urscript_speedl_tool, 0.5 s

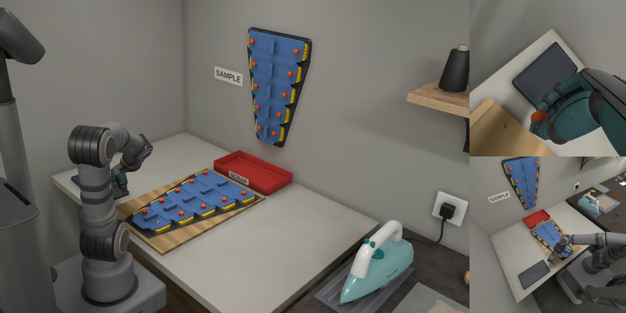R -346 742 1225, 0 100 0, -71 0 70, 11, tips 12 25 104, 18 49 105, 4 48 105. Base. Camera 809, 2 44 90, 100 -4 0

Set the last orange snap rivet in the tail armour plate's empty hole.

speedl(in_tool([-0.019, -0.254, 0.001, 0.00, 0.00, 0.00]), a=5)
rq_move(255)
set_thumb([0.000, 0.000, 0.000])
set_index([0.000, 0.000, 0.000])
set_middle([0.000, 0.000, 0.000])
set_base([0.000, 0.000, 0.000])
